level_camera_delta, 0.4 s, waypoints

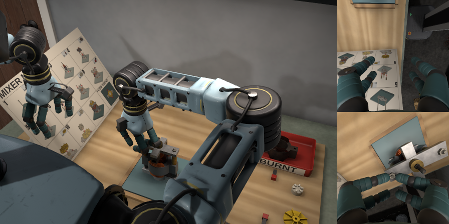R -89 638 625, 0 100 0, 63 0 -77, 9, tips 19 -13 109, 19 13 109, -19 12 109, -19 -13 109. L -314 565 654, 1 100 0, -39 1 -92, 74, tips 18 45 131, 19 -45 131, -19 -45 131, -19 45 131. Base. Camera 780, -1 64 77, 100 1 0

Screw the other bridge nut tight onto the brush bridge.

R500500500500497500494t500505499i500496500m500495500r500505500 L500500500500500500501t500500500i500500500m500500500 B500500500
